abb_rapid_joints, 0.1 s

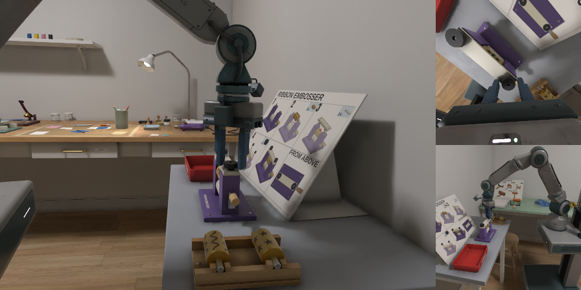R joints -24 31 -32 100 20 55 127, 569 -1 123, 0 0 -100, 60 -80 0, 40. Torso joints 442. Camera 339 -538 274, 34 92 -20, 94 -35 3
MoveAbsJ [-24.1,31.1,-32.4,100.1,19.7,54.7,127.0], vmax, fine, tool0;
g_MoveTo 39.6;
Set_torso [441.8];

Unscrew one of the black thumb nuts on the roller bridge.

MoveAbsJ [-24.0,31.2,-32.4,100.0,19.7,54.7,127.0], vmax, fine, tool0;
g_MoveTo 13.6;
